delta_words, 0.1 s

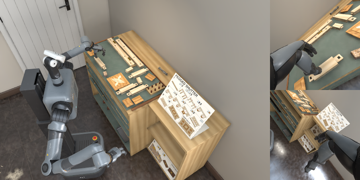R -128 1288 546, 1 100 -1, 61 0 80, 96, tips 17 -13 122, 29 106 123, 6 107 125, -18 107 121. L -331 1339 1565, 0 100 0, -86 0 -50, 53, tips 17 -12 124, 27 -81 125, 6 -82 125, -13 -40 67. Base. Camera 2294, 0 76 65, 100 0 0

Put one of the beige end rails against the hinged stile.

R right 0t500500500i500500500m500500500r500500500 L left 9 down 36 away 8 ccw 3 open 1t500500500i500500500m500500500r500500500
